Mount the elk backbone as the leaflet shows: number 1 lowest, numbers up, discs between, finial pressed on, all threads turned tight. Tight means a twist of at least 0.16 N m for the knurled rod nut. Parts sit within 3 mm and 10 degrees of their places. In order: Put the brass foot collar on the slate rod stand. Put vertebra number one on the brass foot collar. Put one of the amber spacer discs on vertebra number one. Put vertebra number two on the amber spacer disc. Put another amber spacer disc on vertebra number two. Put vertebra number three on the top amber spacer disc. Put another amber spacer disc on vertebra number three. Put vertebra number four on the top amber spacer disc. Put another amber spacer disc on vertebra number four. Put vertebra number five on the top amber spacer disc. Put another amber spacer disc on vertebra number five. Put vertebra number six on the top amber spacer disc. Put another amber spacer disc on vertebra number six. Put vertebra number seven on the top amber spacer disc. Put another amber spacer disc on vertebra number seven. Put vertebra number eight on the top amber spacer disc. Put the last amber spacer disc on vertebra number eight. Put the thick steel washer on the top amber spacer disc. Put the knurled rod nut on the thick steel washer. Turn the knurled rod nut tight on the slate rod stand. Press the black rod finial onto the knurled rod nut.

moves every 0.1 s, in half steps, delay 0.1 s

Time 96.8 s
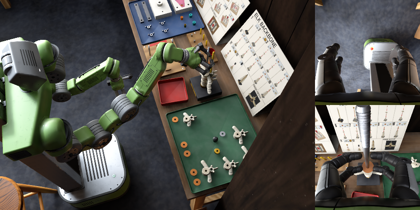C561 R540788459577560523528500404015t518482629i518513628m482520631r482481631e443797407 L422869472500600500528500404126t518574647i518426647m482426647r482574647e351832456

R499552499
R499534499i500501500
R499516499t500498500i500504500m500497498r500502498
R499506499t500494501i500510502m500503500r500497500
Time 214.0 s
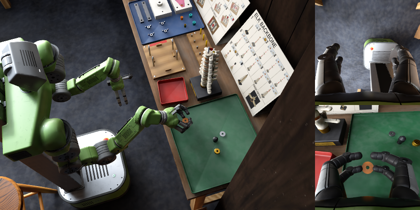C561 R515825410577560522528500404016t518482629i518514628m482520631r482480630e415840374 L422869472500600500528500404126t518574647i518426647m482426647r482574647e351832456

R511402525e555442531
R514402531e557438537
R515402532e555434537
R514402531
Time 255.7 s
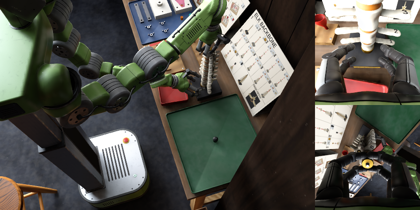C561 R537764458500600500426500433000t518492631i518506631m482507631r482494632e479719411 L529828456578559522527500404060t518538647i518462647m482462647r482537646e406779455

R503502500500608500500t500509495i500488492m500486491r500514491
R503500500500608500500 Lm500504500r500507501
R503500500500608500500 Lr500508501
R503500500500608500500i500490493m500486492e497492497
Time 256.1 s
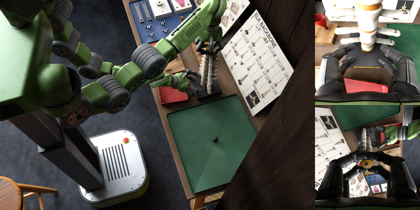C561 R537765458500600500400500509000t518494629i518504629m482506630r482495631e479714410 L529828455578559522527500404060t518538647i518462647m482462647r482537647e406779455

R503500500500608500500e499504499
R503500500500608500500e499502499
R503500500500608500500e499498499
R501500499501608501500e499500499 Lr500508501
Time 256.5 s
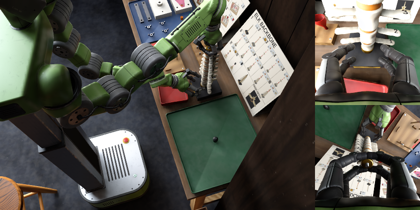C561 R537765458501600500447501585000t518494630i518504630m482506631r482495631e478713410 L529828456578559522527500404060t518538647i518462647m482462646r482537647e406779455

R501500499501610501500e499498499
R501502499500608500500i500489493e499500499
R501500499500608500500e499500499 Lr500508501
R501500499500608500500e499500499
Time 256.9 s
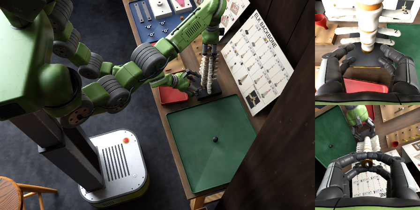C561 R537765458500600500526500597000t518494630i518504630m482506631r482495631e479713410 L529828456578559522527500404060t518538647i518462647m482462646r482538646e406779455

R501502499500608500500e499502499 Lr500509501
R501500499500608500500e499502499 Lm500504501
R501500499501610501500e499500499
R500502500501610501500e499502499
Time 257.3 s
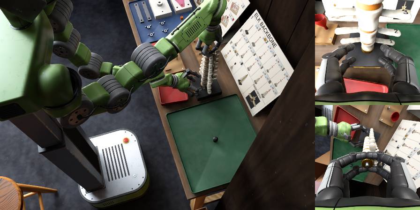C561 R537765458500600500589500546000t518494630i518504630m482506631r482495631e479713410 L529828456578559522527500404060t518538647i518462647m482462646r482538646e406779455

R500500500500608500500e496500498
R500500500500608500500e496500498
R500500500500608500500m500486491e497504500
R500500500500608500500e499502499
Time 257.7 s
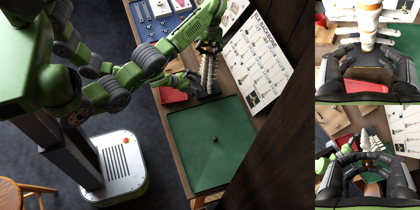C561 R537765458500600500594500466000t518495630i518503630m482506631r482495631e479713410 L529828456578559522527500404060t518538647i518462647m482462646r482538646e406779455

R503500500500608500500e497502500
R503502500500608500500
R500500500500606500500e497498500 Le503500500
R500500500500572500500t500504497i500493495m500490493r500510493 Lr500510502
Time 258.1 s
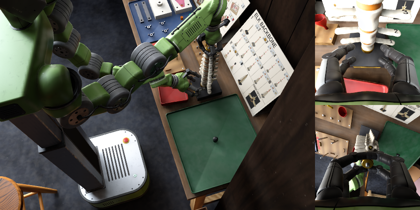C561 R537765458500600500549500413000t518495630i518503630m482506631r482495631e479712410 L529828456578559522527500404060t518538647i518462647m482462646r482538646e406780455

R501502499500528500500t500497499i500503498m500499497r500500497
Rt500491500i500511500m500508499r500491499 Lm500504502
Rt500490501i500512501m500509500r500490500
Rt500492502i500512502
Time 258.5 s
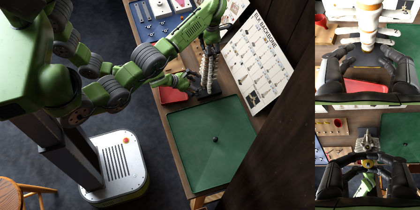C561 R537765458500600500528500404006t518488630i518510629m482511630r482489630e479713410 L529828456578559522527500404060t518538647i518462647m482463647r482538647e406779455

Ri500508502m500505501 Lm500504501
Rt500499500i500503500
R504502499i500499500m500501500r500499500
Ri500499500 Lm500503500r500509501
Ri500499500
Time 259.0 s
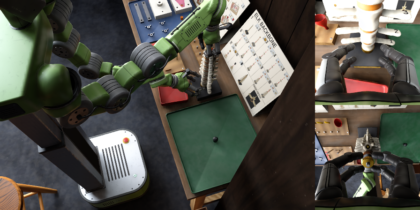C561 R537765458500600500528500404016t518484630i518516631m482516631r482485631e478713410 L529828456578559522527500404060t518538647i518462647m482463647r482538647e406779455

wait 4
Lm500503500r500510500
R503502497
hold
hold
R503500497 Lm500502501
R503500497500496500500
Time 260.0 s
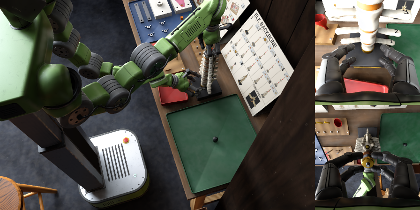C561 R537765458500600500528500404015t518484630i518516631m482516631r482485631e478713410 L529828456578559522527500404060t518538647i518462647m482462646r482538646e406779455

R503502497500460500500
R503502497500414500500e503524503 Le503500500
R503502497500392500500 Lr500509502
R503502500500386500500
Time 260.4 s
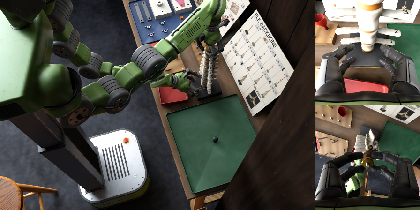C561 R537765458500600500566500425015t518484630i518516631m482516631r482485631e479715410 L529828456578559522527500404060t518538647i518462647m482462646r482538646e406779455

R503502500500384500500
R503500497500384500500e505522503 Le503500500
R503502497499384501500
R503502497499386501500
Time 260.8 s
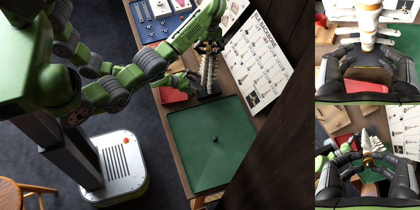C561 R537765458501600500600499503015t518484630i518516631m482516631r482485631e479720410 L529828456578559522527500404060t518538647i518462647m482462646r482538646e406779455

R501502499500386500500 Lm500502502
R504502499500384500500
R504502499499384501500e505516503 Lr500510502e503500500
R504500499499386501500 Lm500502501r500510501
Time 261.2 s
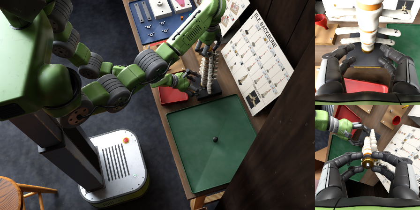C561 R537765458501600500562500579015t518484630i518516631m482516631r482485631e480723411 L529828456578559522527500404060t518538647i518462647m482462647r482538647e406779455

R501502499500386500500
R501502499500384500500
R503504497499384501500
R504502499499384501500
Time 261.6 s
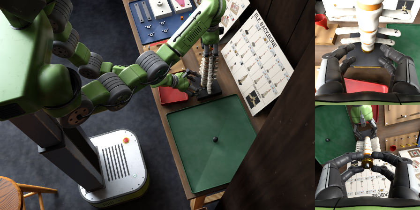C561 R537765458501600500479500598015t518484630i518516631m482516631r482485631e480726411 L529828456578559522527500404060t518538647i518462647m482462647r482538647e406779455

R504502499500386500500
R504502499500386500500
R503502497500384500500
R501500499500384500500
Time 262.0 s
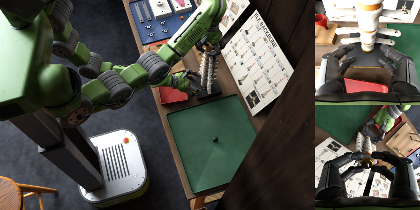C561 R537765458501600500407500536015t518484630i518516631m482516631r482485631e481727412 L529828456578559522527500404060t518538647i518462647m482462647r482538647e406779455

R501502499499384501500 Lm500501500
R504502499500384500500t500502500i500498500m500498500r500502500
R504502499500386500500t500505500i500495500m500495500r500505500
R503502497500386500500 Lr500511501
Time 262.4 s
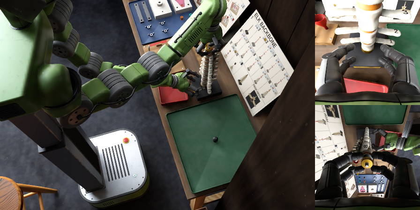C561 R537765458500600500413500451012t518486630i518514631m482514631r482486631e481728412 L529828456578559522527500404060t518538647i518462647m482462646r482538647e406779455

R501502499500384500500t500504500i500495500m500495500r500505500
R504500499500386500500t500503500i500495500m500495500r500505500
R503500500500424500500t500498500i500495500m500495500r500505500
R501502499i500495500m500495500r500505500
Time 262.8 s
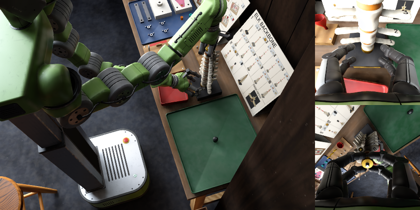C561 R537765458500600500470500405003t518490630i518509631m482508631r482492631e481728412 L529828456578559522527500404060t518538647i518462647m482462646r482538647e406779455

R501502499500532500500t500500499i500498499m500499499r500501499
R503502497500580500500t500504499i500495497m500496497r500504497
R503502500500604500500t500508497i500492494m500492494r500508494
R503502500500610500500t500508496i500490493m500489493r500511493 Lm500502501r500512501
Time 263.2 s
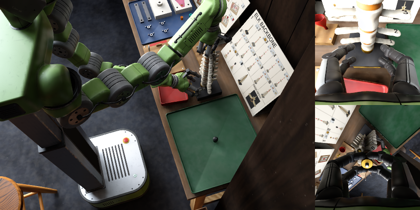C561 R537765458500600500430500429000t518491629i518505629m482506630r482494630e481728412 L529828456578559522527500404060t518538647i518462647m482462646r482538646e406779455

R501502499501608501500t500507496i500490494m500489493r500511493
R501500499501608501500m500488494e500504500 Le503500500
R501500499500610500500t500506497
R503500500500610500500r500511494
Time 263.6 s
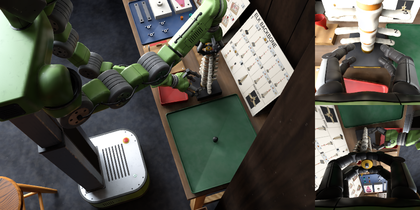C561 R537765458500600500400500494000t518493629i518504629m482506629r482494629e481728412 L529828456578559522527500404060t518538647i518462647m482462646r482538646e406779455

R503500500500608500500t500507497
R503500497500608500500m500489493
R503500497500610500500i500490494r500512493e500498500 Le503500500
R503500497500610500500t500507496m500488493
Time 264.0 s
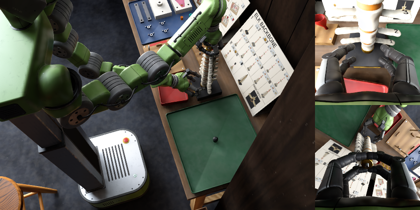C561 R537765458501600500428500569000t518493629i518504629m482505630r482494629e481727412 L529828456578559522527500404060t518538647i518462647m482462646r482538646e406779455

R501500499501608501500 Lm500501502
R501500499501608501500
R503500497500610500500e499496499 Le503500500
R501500499500610500500
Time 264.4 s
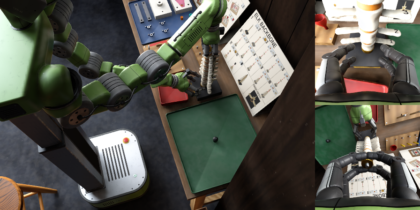C561 R537765458500600500513500599000t518493630i518504629m482505630r482495630e481725412 L529828456577559522527500404060t518538647i518462647m482462647r482538646e406778455

R501500499500608500500 Lm500501501
R501500499500608500500
R501500499501608499500e497494497
R501500499501608499500
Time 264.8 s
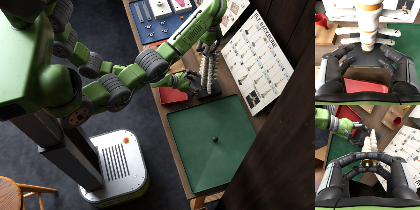C561 R537765458500600499575500566000t518493630i518504629m482505630r482495630e480723411 L529828456577559522527500404060t518538647i518462647m482462647r482538646e406778455

R501500499501608501500
R501500499501610501500 Lm500500501
R501500499501610499500e495490497
R500500500500608500500
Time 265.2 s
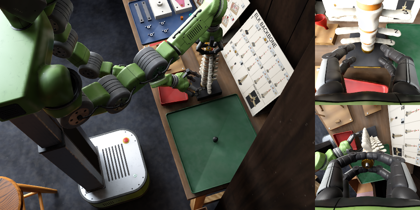C561 R537765458500600500599500489000t518493630i518504629m482505630r482495630e480720411 L529828456577559522527500404060t518538647i518462647m482462647r482538646e406778455

R500500500500608500500e496486498 Lr500512501
R501500499500610500500r500512493
R501500499500610500500
R501500499500606500500e496484498
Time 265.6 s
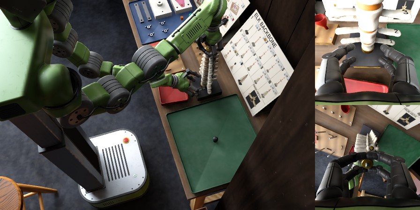C561 R537765458500600500559500419000t518493630i518504629m482505630r482495630e479716410 L529828456577559522527500404060t518538647i518462647m482462647r482538646e406777455

R501500499501572499500t500504497i500493495m500491494r500508495
R501500499500528500500t500498499i500502499m500500498r500499498
Rt500492501i500510501m500508500r500491500
Rt500492502i500511502m500510501r500490501
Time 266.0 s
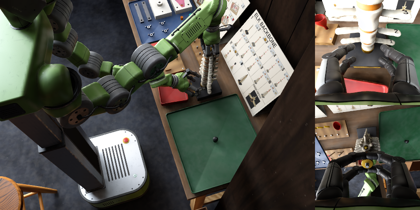C561 R537765458500600500520500402000t518491629i518506629m482507630r482493629e479714410 L529828456578559522527500404060t518538647i518462647m482462647r482538646e406777455

Rt500494501i500511501
Ri500507501m500505501
Ri500502500 Lm500500501
Lm500499500
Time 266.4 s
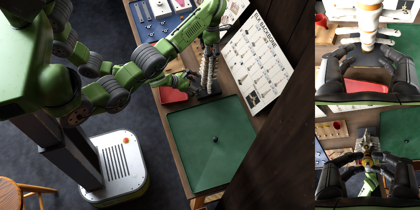C561 R537765458500600500520500402016t518485630i518517631m482515631r482485631e479714410 L529828456578559522527500404060t518538647i518462647m482462647r482538646e406777455

Ri500499500
hold
hold
Lm500500501
R501502499500484500500
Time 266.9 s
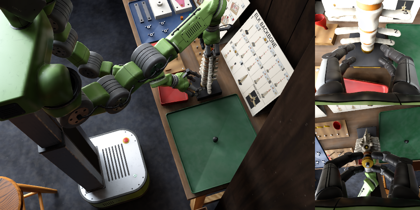C561 R537765458500600500521500402015t518485630i518516631m482516631r482485631e479714410 L529828456578559522527500404060t518538647i518462647m482462646r482538646e406777455

R501502499500440500500
R503502497500404500500 Lr500513501
R504500499500392500500e504524502 Le503500500
R504502499500392500500
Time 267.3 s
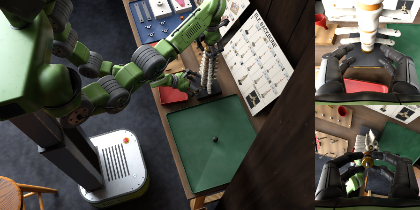C561 R537765458500600500573500432015t518485630i518516631m482516631r482485631e479717410 L529828456578559522527500404060t518538647i518462647m482462646r482538646e406777455

R501502499500392500500 Lm500500502
R501502499500392500500
R501502499499390501500
R503500497499390501500e505518503 Le503500500
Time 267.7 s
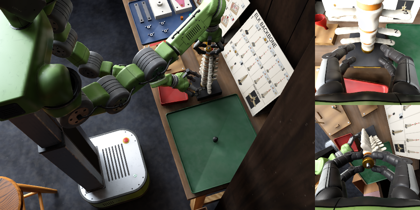C561 R537765458501600500600499497015t518485630i518516631m482516631r482485631e479720410 L529828456578559522527500404060t518538647i518462647m482462646r482538646e406777455

R504502499501392501500
R504504499500392500500
R504502499500392500500
R501502499499392501500
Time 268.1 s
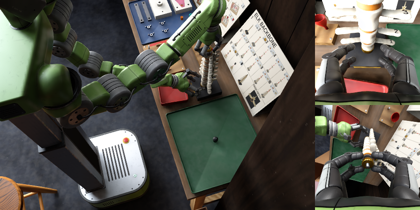C561 R537765458501600500562499579015t518485630i518516631m482516631r482485631e480724411 L529828456578559522527500404060t518538647i518462647m482462647r482538646e406777455

R503502497499392501500
R503500497500390500500
R503500497500390500500
R501502499500392500500
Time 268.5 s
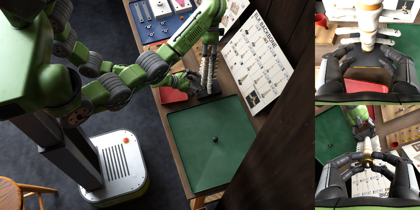C561 R537765458500600500483500599015t518485630i518516631m482516631r482485631e481726411 L529828456578559522527500404060t518538647i518462647m482462647r482538646e406777455

R503502500500392500500 Lm500499501
R504502499499390501500
R504502499499390501500
R503502497500392500500
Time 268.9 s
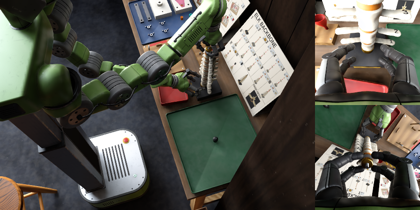C561 R537765458500600500416500554015t518485630i518516631m482516631r482485631e481727412 L529828456578559522527500404060t518538647i518462647m482462647r482538646e406777455

R501502499500392500500
R501502499500392500500
R503502497500390500500
R504502499500390500500t500504500i500496500m500495499r500504500
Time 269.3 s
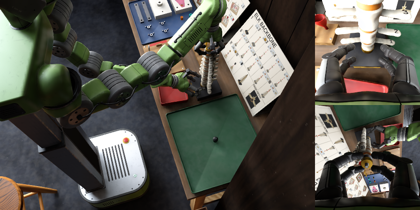C561 R537765458500600500403500474015t518485630i518516631m482516631r482485631e481728412 L529828456578559522527500404060t518538647i518462647m482462647r482538646e406777455

R504502499500392500500t500505500i500495500r500505500
R501500499500392500500i500495500m500495500r500505500
R501500499500392500500t500504500i500495500m500495500r500505500
R503502500500408500500t500498500i500495500m500495500r500505500
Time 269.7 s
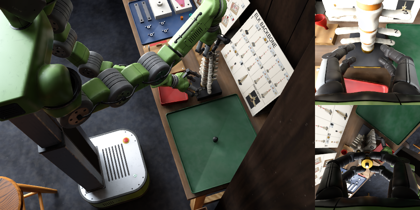C561 R537765458500600500444500417006t518489630i518511631m482511631r482489631e481728412 L529828456578559522527500404060t518538647i518462647m482462647r482538646e406777455

R504502499500450500500i500495500m500495500r500505500
R503502497500502500500t500499500i500499500m500498500r500502500
R501502499500558500500t500504499i500496498m500497498r500503498
R501502499500596500500t500507497i500492495m500493495r500508495
